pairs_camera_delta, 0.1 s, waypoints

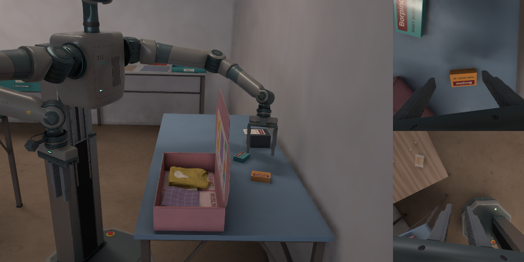R -409 195 1065, -2 94 35, -84 -21 50, 30. L 299 99 1635, -9 100 -1, 99 9 -14, 104. Base. Camera 752, 3 -94 -34

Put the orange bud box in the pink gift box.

R: position x=+0 y=+0 z=+0 rotation rx=+0.3 ry=-0.3 rz=+0.3 | L: position x=+3 y=+29 z=-32 rotation rx=-1.1 ry=+1.9 rz=+0.5 | base forward=+0 left=+0 turn_left=+0.0
